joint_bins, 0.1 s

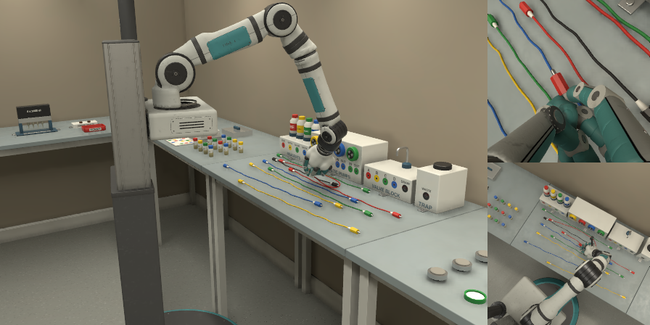R joints 5 60 98 -119 -47 -150, 566 113 44, -2 64 -77, 3 -76 -64, 19, tips 0 30 92, 9 -3 147, -4 -9 129, 7 -11 111, -9 -3 148. Torso joints 767. Base. Camera -124 -1477 578, 25 93 -27, 96 -27 -3

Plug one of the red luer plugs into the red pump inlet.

125 123 132 126 134 139 37 128 128 128 128 128 128 128 128 128 128 128 128 128 128 128 128 128 128 128
